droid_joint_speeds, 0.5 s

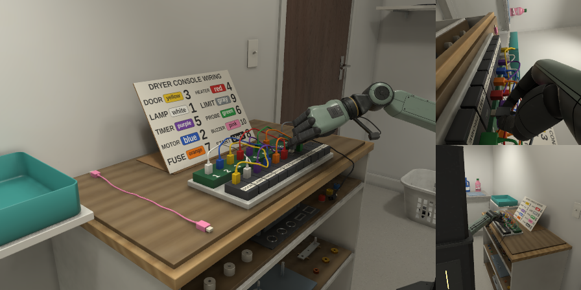R joints 64 1 107 29 -44 -81, 397 -512 944, 12 -76 -64, 97 -5 24, 3, tips 18 41 148, 22 71 150, 8 54 76, -13 51 67. Torso joints 697. Base. Camera 1303 -68 1267, -74 -59 -32, -63 78 0

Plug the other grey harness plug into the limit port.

[-0.02, -0.01, -0.03, -0.04, 0.03, 0.01, 1.00, 0.000, 0.000, 0.000, 0.000, 0.000, 0.000, 0.000, 0.000, 0.000, 0.000, 0.000, 0.000, 0.000, 0.000, 0.000, 0.000]
